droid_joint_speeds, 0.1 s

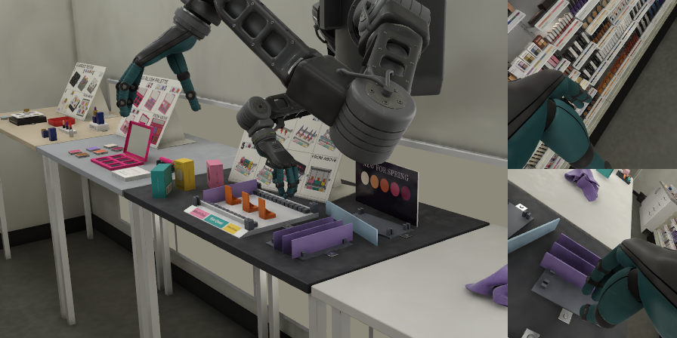R joints -30 47 -9 132 72 -84 -85, 186 -207 114, -3 2 -100, -46 89 3, 12, tips 15 33 124, 24 60 125, 7 61 125, -10 41 66. L joints 33 61 -12 132 58 -98 42, 461 301 433, 0 0 -100, -100 0 0, 96, tips 15 12 123, 21 -106 124, 4 -106 125, -12 -107 122. Torso joints 530. Base. Camera 398 1477 617, -8 -97 -25, -100 9 -4

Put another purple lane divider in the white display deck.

[0.19, -0.37, -0.75, 0.16, -0.73, -0.01, 0.44, 0.87, 0.000, 0.000, 0.000, 0.000, 0.000, 0.000, 0.000, 0.000, 0.000, 0.000, 0.000, 0.000, -0.01, -0.01, -0.01, 0.00, -0.02, 0.01, 0.01, 0.00, 0.000, 0.000, 0.000, 0.000, 0.000, 0.000, 0.000, 0.000, 0.000, 0.000, 0.000, 0.000, 0.006, 0.000, 0.000, 0.00]
